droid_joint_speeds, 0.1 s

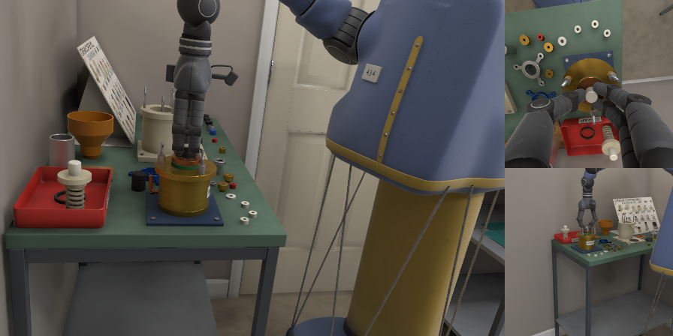R joints 123 21 -118 115 -64 22 120, 665 -21 142, 0 0 -100, 47 88 0, 8, tips 0 -16 176, 15 16 177, -15 14 178. Torso joints 625. Camera 1015 742 400, -53 -78 -33, -85 52 13

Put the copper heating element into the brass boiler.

[-0.01, 0.00, 0.00, 0.00, 0.00, -0.01, 0.00, 1.00, 0.000, -0.087, 0.040, 0.000, 0.056, 0.026, 0.000, 0.067, 0.029, 0.000]
